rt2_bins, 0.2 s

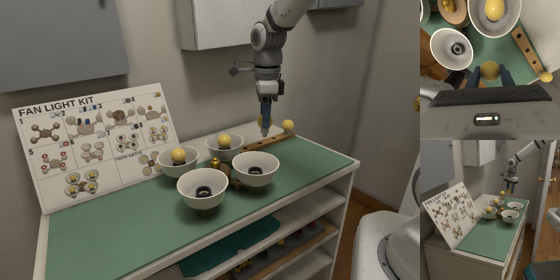R 430 -245 172, 1 0 -100, 43 -90 1, 43. Base. Camera 216 378 429, 49 -76 -43, -85 -52 -7

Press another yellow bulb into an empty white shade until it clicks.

0 121 168 134 129 129 129 179 128 128 128
